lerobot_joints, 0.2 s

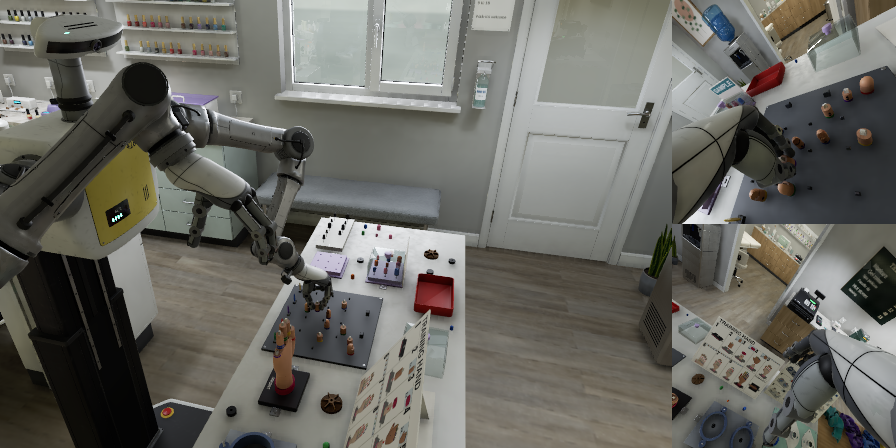R joints 69 75 -25 117 -100 102 -128, 514 -259 573, 0 0 -100, 100 0 0, 104, tips 9 -10 133, 25 112 135, 7 113 135, -11 113 131. L joints 57 53 -117 115 10 -76 143, 497 263 37, 0 0 -100, -86 -50 0, 8, tips 16 -36 135, 26 -59 135, 6 -63 136, -11 -44 65. Torso joints 886. Base. Camera 811 -812 951, -20 85 -49, 97 24 1
{"right_j1.pos": 69.2, "right_j2.pos": 74.9, "right_j3.pos": -24.8, "right_j4.pos": 117.2, "right_j5.pos": -100.0, "right_j6.pos": 101.8, "right_j7.pos": -127.6, "right_grip.pos": 100, "right_thumb_x.pos": 8.8, "right_thumb_y.pos": -10.0, "right_thumb_z.pos": 133.1, "right_index_x.pos": 24.9, "right_index_y.pos": 112.2, "right_index_z.pos": 134.9, "right_middle_x.pos": 6.5, "right_middle_y.pos": 112.7, "right_middle_z.pos": 135.3, "right_ring_x.pos": -11.4, "right_ring_y.pos": 113.1, "right_ring_z.pos": 131.3, "left_j1.pos": 57.4, "left_j2.pos": 53.1, "left_j3.pos": -117.1, "left_j4.pos": 115.5, "left_j5.pos": 9.7, "left_j6.pos": -75.9, "left_j7.pos": 143.4, "left_grip.pos": 8, "left_thumb_x.pos": 16.2, "left_thumb_y.pos": -36.4, "left_thumb_z.pos": 134.6, "left_index_x.pos": 25.6, "left_index_y.pos": -59.5, "left_index_z.pos": 135.5, "left_middle_x.pos": 6.3, "left_middle_y.pos": -62.6, "left_middle_z.pos": 135.8, "left_ring_x.pos": -10.7, "left_ring_y.pos": -44.3, "left_ring_z.pos": 65.3, "t1.pos": 886.3, "forward.pos": 0.0, "left.pos": 0.0, "turn_left.pos": 0.0}

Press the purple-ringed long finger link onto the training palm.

{"right_j1.pos": 69.2, "right_j2.pos": 74.9, "right_j3.pos": -24.8, "right_j4.pos": 117.2, "right_j5.pos": -100.1, "right_j6.pos": 101.8, "right_j7.pos": -127.6, "right_grip.pos": 100, "right_thumb_x.pos": 8.8, "right_thumb_y.pos": -9.9, "right_thumb_z.pos": 133.1, "right_index_x.pos": 24.9, "right_index_y.pos": 112.2, "right_index_z.pos": 134.9, "right_middle_x.pos": 6.5, "right_middle_y.pos": 112.7, "right_middle_z.pos": 135.4, "right_ring_x.pos": -11.4, "right_ring_y.pos": 113.1, "right_ring_z.pos": 131.4, "left_j1.pos": 58.2, "left_j2.pos": 54.4, "left_j3.pos": -116.6, "left_j4.pos": 117.6, "left_j5.pos": 10.4, "left_j6.pos": -76.7, "left_j7.pos": 142.7, "left_grip.pos": 0, "left_thumb_x.pos": 16.2, "left_thumb_y.pos": -41.6, "left_thumb_z.pos": 133.3, "left_index_x.pos": 25.3, "left_index_y.pos": -57.9, "left_index_z.pos": 135.4, "left_middle_x.pos": 6.2, "left_middle_y.pos": -59.1, "left_middle_z.pos": 134.5, "left_ring_x.pos": -10.7, "left_ring_y.pos": -44.3, "left_ring_z.pos": 65.2, "t1.pos": 886.2, "forward.pos": 0.0, "left.pos": -0.1, "turn_left.pos": 0.0}
